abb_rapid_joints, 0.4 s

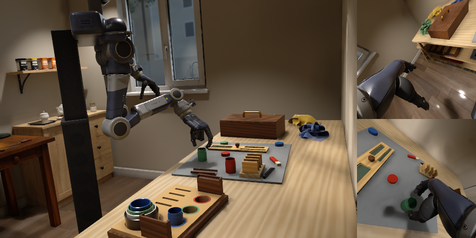R joints -16 -5 -1 107 -35 -88 69, 391 -223 83, 0 0 -100, 58 -82 0, 53, tips 15 13 124, 24 81 125, 7 81 126, -10 40 66, -22 39 60. L joints 39 7 6 141 19 -114 -18, 306 335 264, 0 0 -100, -97 -25 0, 96, tips 15 12 123, 21 -106 124, 4 -106 125, -13 -107 122, -28 -104 102. Torso joints 687. Base. Camera -69 -1398 432, 29 94 -18, 95 -31 -9
T_ROB_R: MoveAbsJ [-16.2,-5.4,-0.6,106.9,-34.9,-88.3,68.5], vmax, fine, tool0;
T_ROB_R: g_MoveTo 53.1;
T_ROB_R: Set_thumb [14.6,12.9,124.3];
T_ROB_R: Set_index [23.6,81.1,125.3];
T_ROB_R: Set_middle [6.5,81.0,125.6];
T_ROB_R: Set_ring [-9.9,40.3,66.1];
T_ROB_R: Set_little [-21.6,38.7,59.9];
T_ROB_L: MoveAbsJ [38.6,6.5,6.5,141.3,18.9,-113.8,-17.9], vmax, fine, tool0;
T_ROB_L: g_MoveTo 96.0;
T_ROB_L: Set_thumb [15.0,12.0,123.1];
T_ROB_L: Set_index [21.1,-105.7,124.2];
T_ROB_L: Set_middle [4.0,-106.2,125.3];
T_ROB_L: Set_ring [-12.6,-106.9,121.5];
T_ROB_L: Set_little [-28.2,-104.4,102.2];
Set_torso [687.1];
Set_base [0.0,0.0,0.0];

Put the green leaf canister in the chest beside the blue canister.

T_ROB_R: MoveAbsJ [-16.1,-6.1,-0.7,102.9,-35.1,-84.8,70.7], vmax, fine, tool0;
T_ROB_R: g_MoveTo 44.2;
T_ROB_R: Set_thumb [15.1,18.0,124.3];
T_ROB_R: Set_index [23.6,77.6,125.3];
T_ROB_R: Set_middle [6.5,77.4,125.1];
T_ROB_R: Set_ring [-10.0,40.4,66.1];
T_ROB_R: Set_little [-21.1,39.1,59.5];
Set_base [-0.1,0.0,0.0];
